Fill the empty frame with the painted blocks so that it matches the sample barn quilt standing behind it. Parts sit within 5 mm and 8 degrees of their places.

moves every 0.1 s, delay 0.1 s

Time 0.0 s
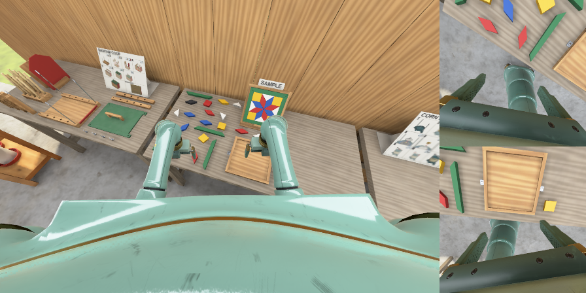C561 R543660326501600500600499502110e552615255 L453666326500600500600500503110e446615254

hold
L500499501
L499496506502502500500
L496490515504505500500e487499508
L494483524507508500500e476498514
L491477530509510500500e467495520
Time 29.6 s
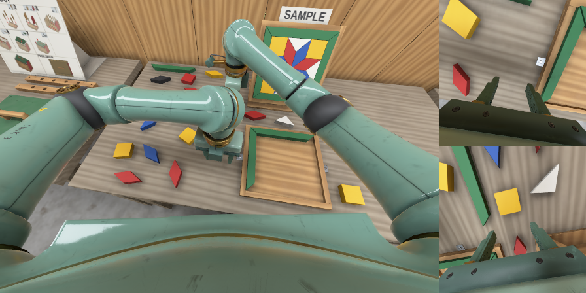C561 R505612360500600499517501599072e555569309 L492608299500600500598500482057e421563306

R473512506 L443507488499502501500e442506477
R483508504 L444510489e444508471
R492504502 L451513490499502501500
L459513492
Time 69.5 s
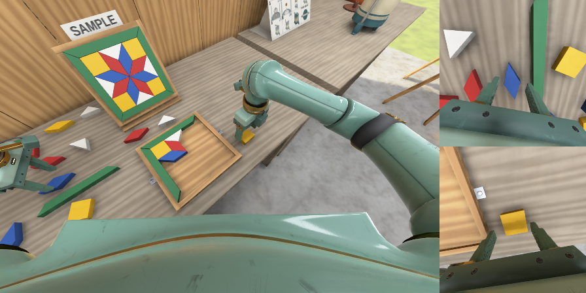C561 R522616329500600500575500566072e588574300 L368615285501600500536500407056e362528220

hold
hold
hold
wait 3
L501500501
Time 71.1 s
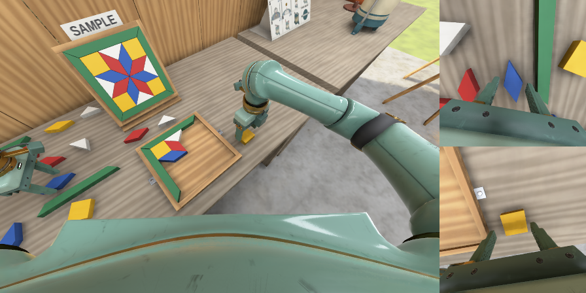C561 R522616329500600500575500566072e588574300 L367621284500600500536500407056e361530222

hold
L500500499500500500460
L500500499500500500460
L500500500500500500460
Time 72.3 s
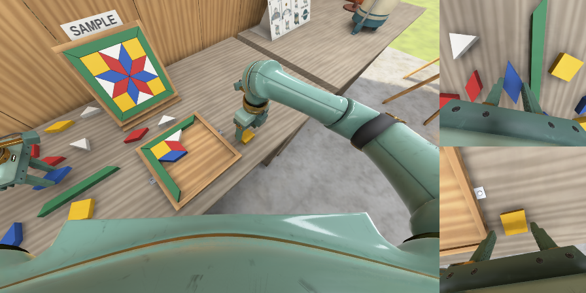C561 R522616329500600500575500566072e588574300 L375611288500600501545501411037e361529221

L549493519500484500500
L550495520500484500500
L550496520500484500500
L550496519500483499500
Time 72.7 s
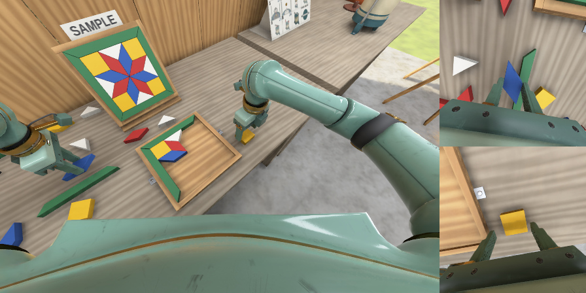C561 R522616329500600500575500566072e588574300 L396609296499600500565501424037e360538235

L550497519500483499500
L550498519500483500500
L550499519500483500500e515525552
L550500520500483500500
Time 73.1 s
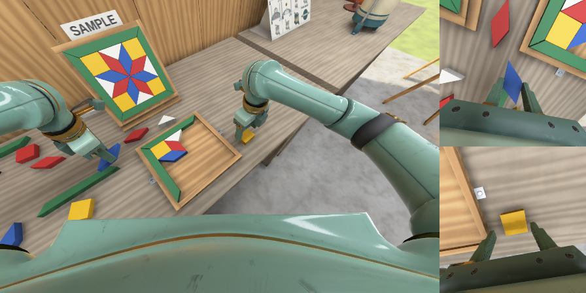C561 R522616329500600500575500566072e588574300 L417608304500600500581500442037e364550255

L550501520500484500500
L550502519500484500500
L550502519501483500500
L550502519501483500500
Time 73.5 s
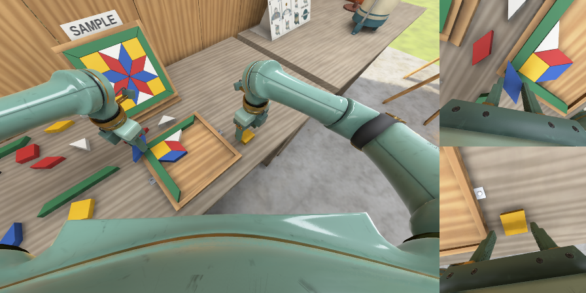C561 R522616329500600500575500566072e588574300 L438609312499600499593501463037e376556277

L550503519501483499500
L549504518501484499500
L543505516501485499500
L536505514501488499500
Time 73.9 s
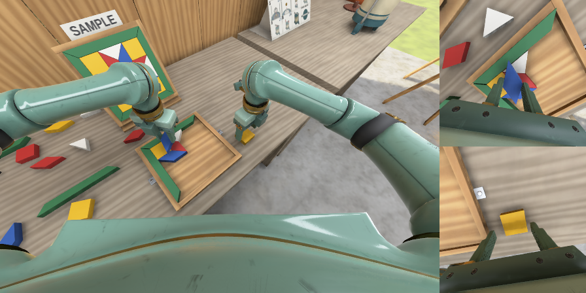C561 R522616329500600500575500566072e588574300 L458611320499600500599501485037e391558293

L526503510500491499500
L516502506500494499500
L507501502
hold
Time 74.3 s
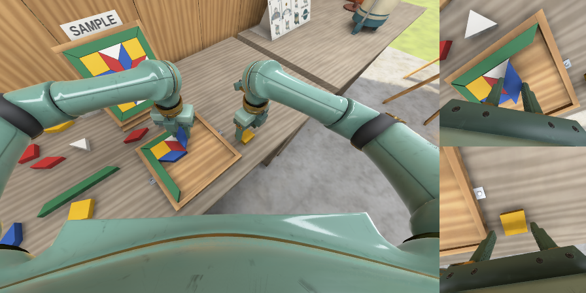C561 R522616329500600500575500566072e588574300 L466612323500600500600500494037e398559298

hold
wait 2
L500499500
L500500500
L502502501
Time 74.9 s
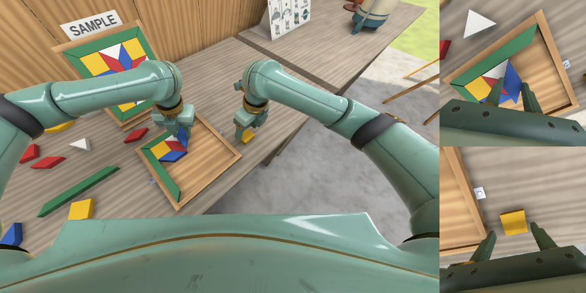C561 R522616329500600500575500566072e588574300 L466612323500600500600500494037e398559298

L503504502500499500500
L503507501
L501509500e502510498
L499509499
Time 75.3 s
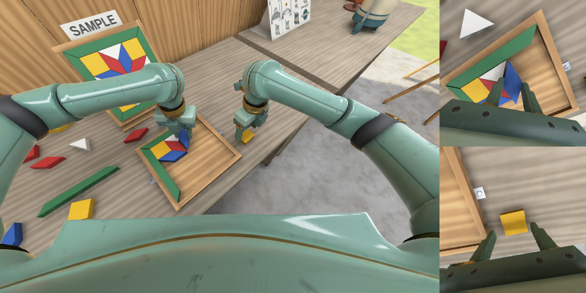C561 R522616329500600500575500566072e588574300 L467615324500600500600500495037e399561298

L497508499
L497506499
hold
L499501500
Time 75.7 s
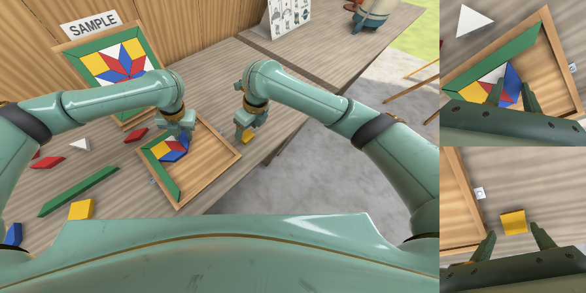C561 R522616329500600500575500566072e588574300 L466618324500600500600500495037e399563297

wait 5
L500499499
hold
hold
L500500499
hold
L500500499500500500510
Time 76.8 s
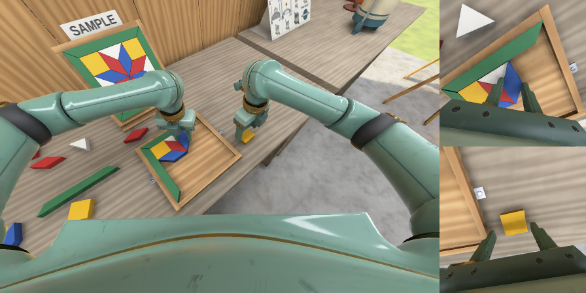C561 R522616329500600500575500566072e588574300 L466618324500600500600500495037e399563297

L500499499500500500509
hold
hold
L500498500
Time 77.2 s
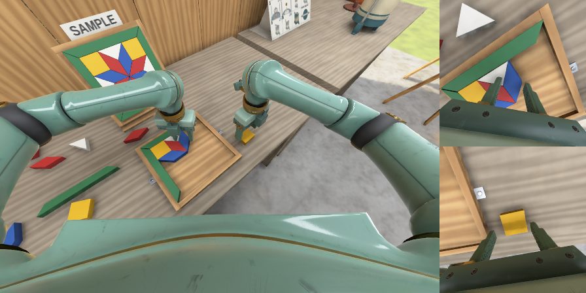C561 R522616329500600500575500566072e588574300 L466618324500600500600500495046e398563297

L500489500
L498481499500501500540
L488482493500503500540
L476489487500506501540
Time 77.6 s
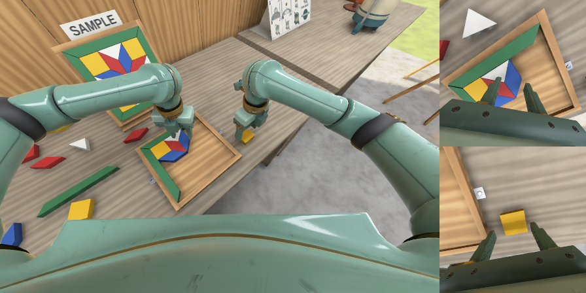C561 R522616329500600500575500566072e588574300 L464612323500600500600500493079e396559296

L462492483500509500519
L453492480500511500500
L448492480500512500500
L446493483499512500500e462493456
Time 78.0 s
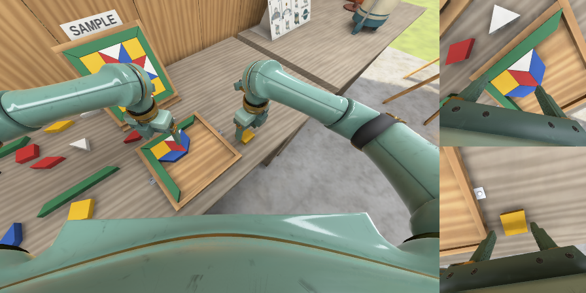C561 R522616329500600500575500566072e588574300 L446609315500600501598500478098e380556284

L445495487499512501500e466493454
L444496491499512501500
L444497496500512500500
L444498501500512500500
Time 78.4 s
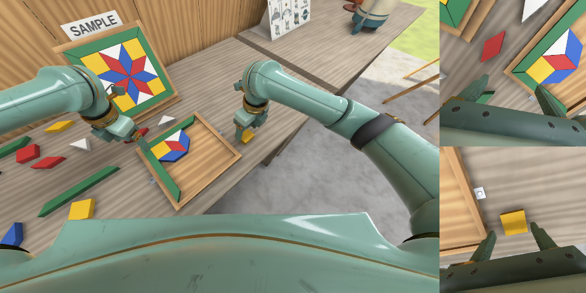C561 R522616329500600500575500566072e588574300 L422607311501600500592500461098e367552264

L444499508500512501500
L445500514500512501500
L448502519500512501500
L450503524500512501500
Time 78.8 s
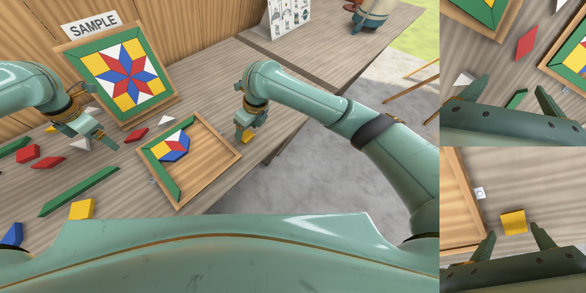C561 R522616329500600500575500566072e588574300 L399607317500600500584500446098e363548254

L454504530500512500500
L457505535500512500500
L460506539501512501500
L463507542501512501500
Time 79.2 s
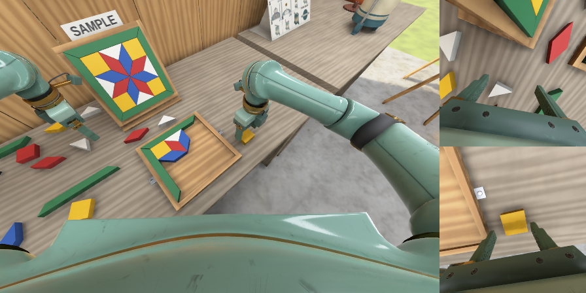C561 R522616329500600500575500566072e588574300 L381609330501600500573499432098e365551260

L466509544501512501500
L469510546501511501500
L475509542501510502500
L481508536501509502500
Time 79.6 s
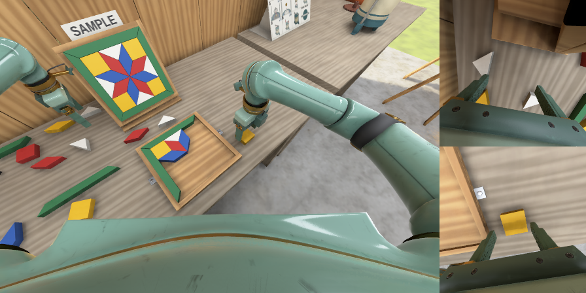C561 R522616329500600500575500566072e588574300 L367613348501600499561499421098e375557276

L487506526501507502500
L493503517501504501500
L497501509
hold
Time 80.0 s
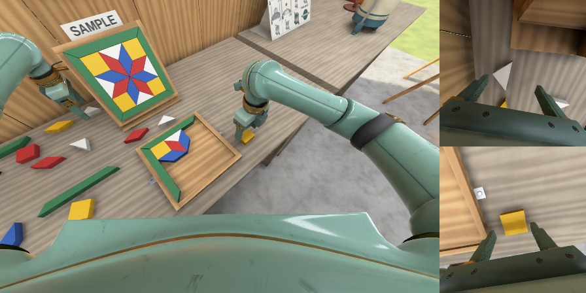C561 R522616329500600500575500566072e588574300 L363615356501600500556499417098e383557286

hold
hold
hold
hold
L503506501
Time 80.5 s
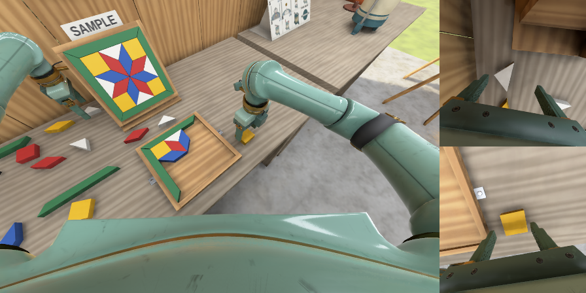C561 R522616329500600500575500566072e588574300 L363615356500600500556500417098e383557286

L504512501
L503514501
L501511500
L501507500
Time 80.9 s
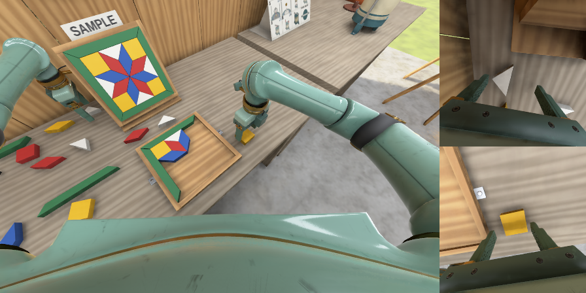C561 R522616329500600500575500566072e588574300 L364620357500600500556500417098e385559287

hold
hold
L500499499500500500460
L500499499500500500460
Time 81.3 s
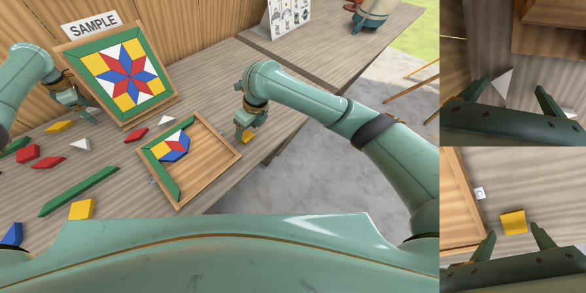C561 R522616329500600500575500566072e588574300 L364621357500600500556500417098e385559287

L500500500500500500460
L500500500500500500460
L500499500500500500460
L500499499500500500490
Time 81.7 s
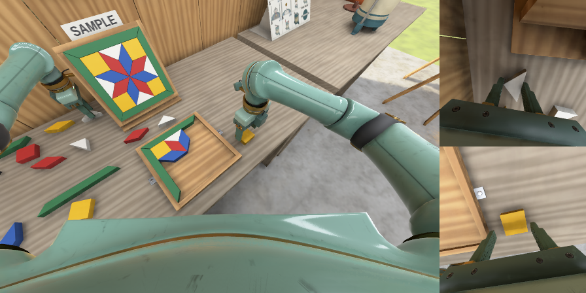C561 R522616329500600500575500566072e588574300 L364622357500600500556500417037e385559288

L500497499500500500490
L500488499500500500490
L501478498
L506476490500504500500
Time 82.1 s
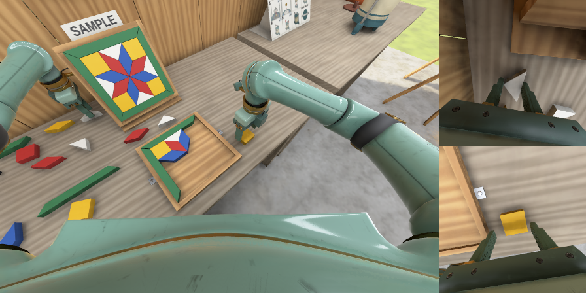C561 R522616329500600500575500566072e588574300 L364618356500600500556500417037e383558286

L511480479500509500500
L518486467500513500500e469495462
L525490459499517499500
L530494455499519498500
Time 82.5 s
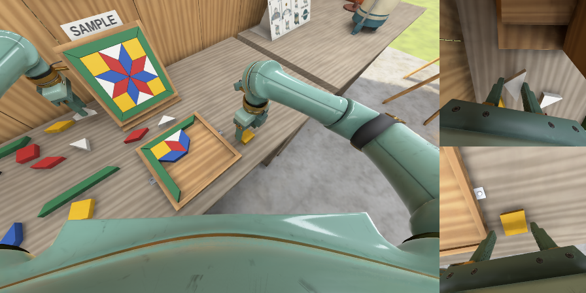C561 R522616329500600500575500566072e588574300 L370611347498600501544502410037e372555272

L532495456499519498500
L534496458499519499500
L536497460498519499500
L538498462498519499500
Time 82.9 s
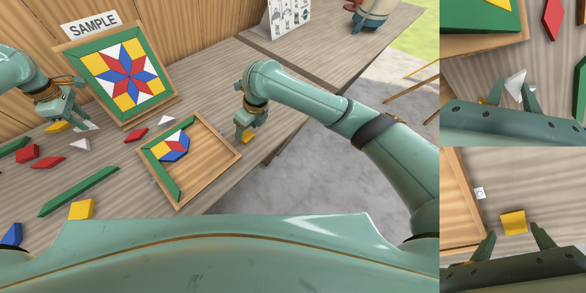C561 R522616329500600500575500566072e588574300 L383608330499600501518502402037e365552258

L540498464499519499500
L542499467499519499500
L543500469499520499500
L545501472499520499500
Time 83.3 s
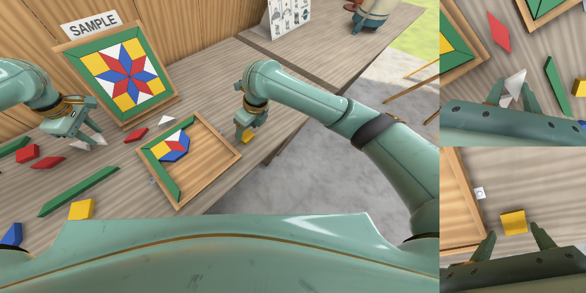C561 R522616329500600500575500566072e588574300 L400608316500600501491501400037e363550253

L547501475500519499500
L549501479500519500500
L550502481499519500500
L550502484499519500500
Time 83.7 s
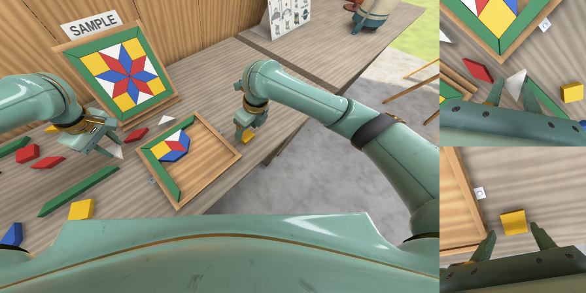C561 R522616329500600500575500566072e588574300 L420608306500600501463501407037e366555260

L550503487500519499500
L551504489500519499500
L551504491500518500500
L546504494500517500500
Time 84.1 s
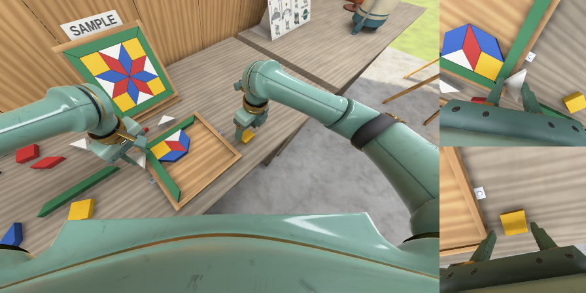C561 R522616329500600500575500566072e588574300 L441610300500600500440500420037e376563275

L538504497500514499500
L527503498500510499500
L517502498500506500500
L508500499
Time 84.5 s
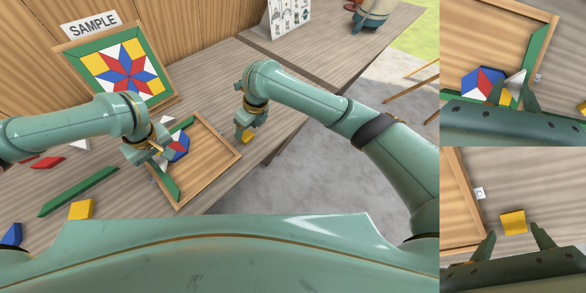C561 R522616329500600500575500566072e588574300 L455612299500600500426500433037e386567285

hold
hold
L500500500
hold
hold
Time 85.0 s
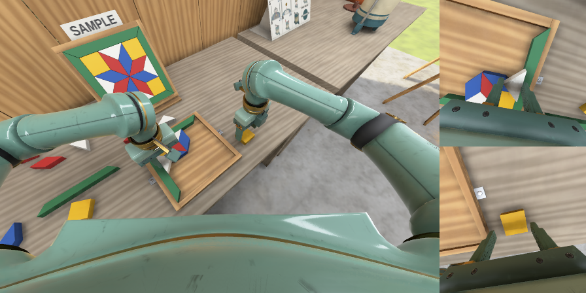C561 R522616329500600500575500566072e588574300 L456612299500600500425500434037e386567285

hold
R500506503 L502501497
R501513506 L503503496500501500500
R501514504 L503504496
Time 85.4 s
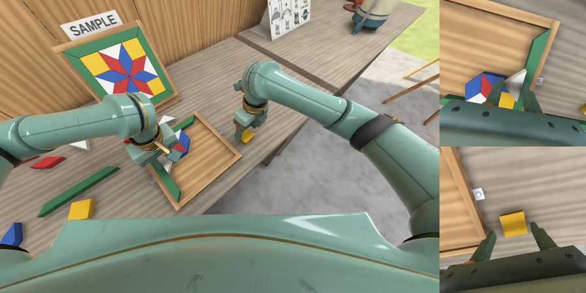C561 R522619330500600500575500566072e588576299 L457613299500600500425500434037e387568285

R500511501 L502503497
R499506500 L501505498
R499503500 L500509499
L499510500
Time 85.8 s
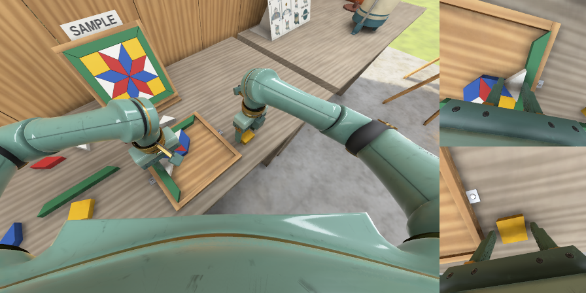C561 R522622331500600500575500566072e587578298 L457615298500600500425500434037e387569285

L498508501
L498505501
L498503501
hold
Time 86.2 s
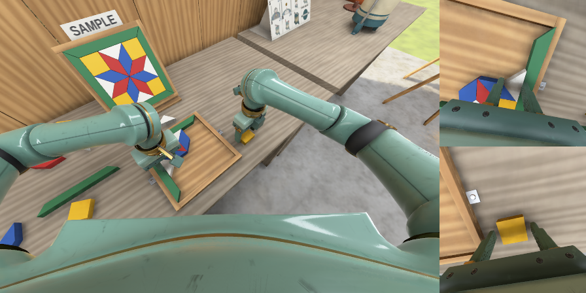C561 R522622331500600500575500566072e587578298 L457618298500600500425500434037e387571283

hold
hold
R500500499500500500460 L500499500500500500510
R500500499500500500460 L500499500500500500509
R500499500500500500460
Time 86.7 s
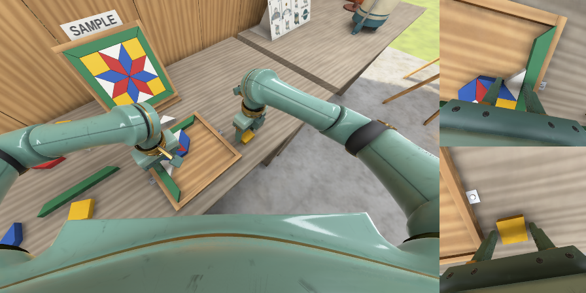C561 R522622331500600500575500566053e587578298 L456618299500600500425500434046e387571283

R501499500500500500490 L500500499
R500493500500500500490 L500494499
R500482499500500500490 L500484499
R494476500 L493480500500498500510
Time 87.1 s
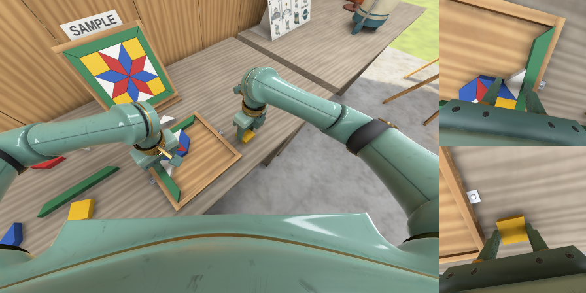C561 R522619331500600500575500566053e587576300 L456615298500600500425500434046e386569284

R484477501e487486512 L481485500500496500500
R470482502e474490515 L466491501500492500500
R456486504e461491517 L455492501500489500500
R448491505500501500500e452493516 L449492501500488500500
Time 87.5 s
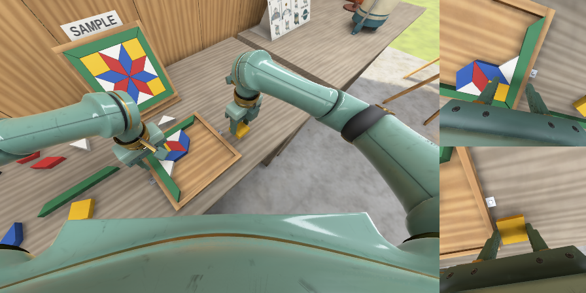C561 R511611332500600500575500566053e577571306 L444610299500600500432500427056e376562275

R445494505e449494511 L447492502500487500500
R445498504e447497506 L446494501500487500500
R445502505e446499501 L446495501500487500500
R448505505501501501500e448500497 L446497501500487500500
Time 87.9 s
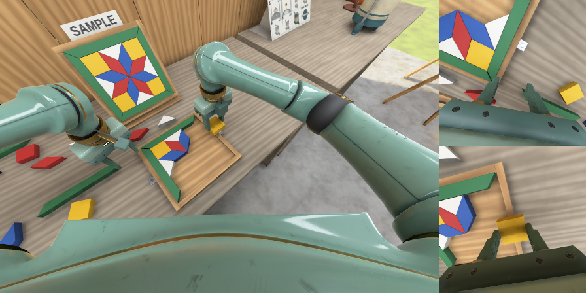C561 R488611334500600500576500565053e555569309 L421607300500600500447500415056e364552255

R455506504 L447498502500487500500
R466505502 L447499502500487500500
R477504502 L447500502500488501500
R487502501500500501500 L447502501500488501500
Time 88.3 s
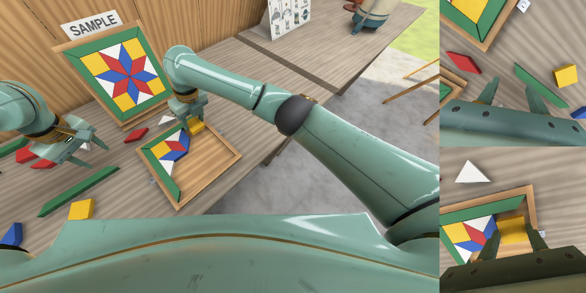C561 R473613336500600501576499564053e539568307 L399607301501600500464500407056e360541240

L447504501500487500500
R499500500 L447506501500487500500
L447507501500487501500
L447508501500487501500
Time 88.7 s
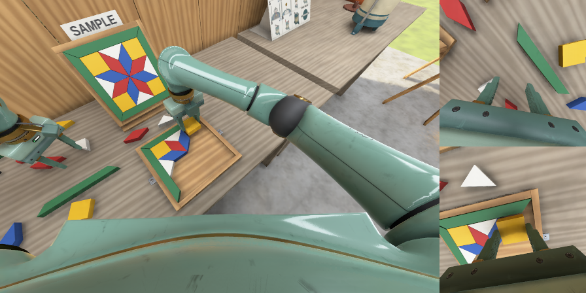C561 R472613336500600500576500564053e538568306 L376610301501600500482500402056e360535233

L448509502500487501500
L451510502500488501500
L458510501500490500500
L468508501500493500500
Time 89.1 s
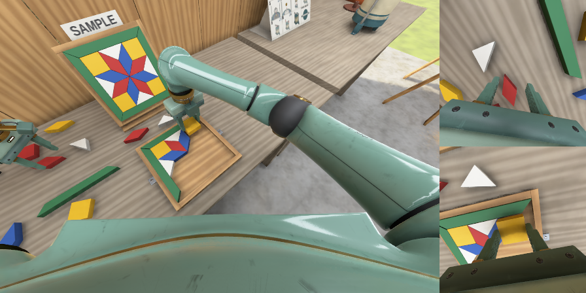C561 R472613336500600500576500565053e538568306 L356614302501600500499500400056e360535233

L479506501501495501500
L490503500501497501500
L497501499
hold
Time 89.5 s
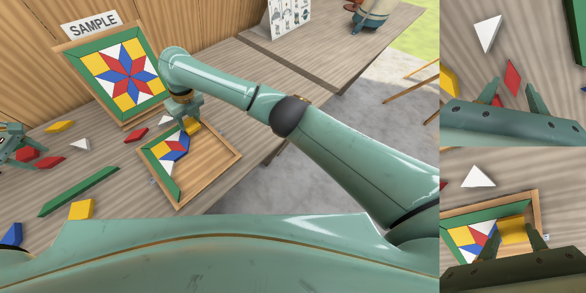C561 R472613336500600500576500564053e538568306 L350615302500600501504501400056e360536234

L500500500
hold
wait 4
L501499501
hold
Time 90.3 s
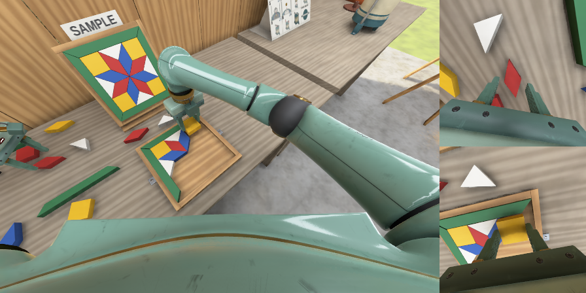C561 R472613336500600500576500565053e538568306 L350615302500600501503501400056e360536234

hold
hold
R502502498 L499506499
R503505498500501500500 L499512499
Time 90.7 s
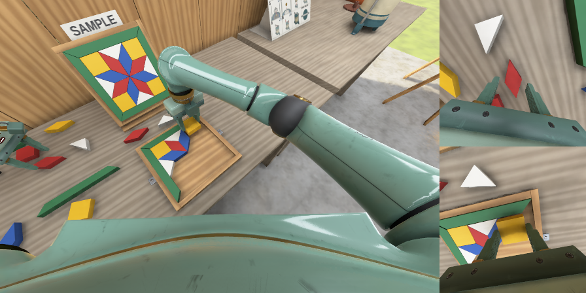C561 R472613336500600500576500565053e538568306 L349616302500600501503501400056e360537235

R503508498 L499513500
R501509499 L500510500
R499509500 L501506500
R498508500
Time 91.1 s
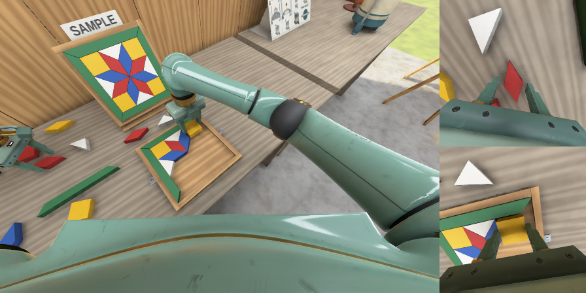C561 R472617335500600500577500564053e539570306 L349621302500600500503500400056e360538236

R498505499 L500500500
R499503500 L500500499
hold
hold
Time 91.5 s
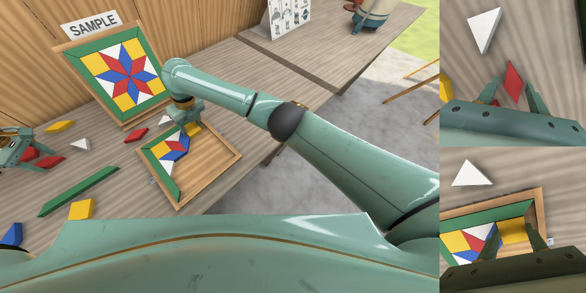C561 R472619335500600500577500564053e538571305 L349621302500600501503501400056e360538236

R500499499
hold
R500499499500500500510 L500499500500499500460
R500499500500500500509 L500499500500499500460
L500500500500500500460
hold
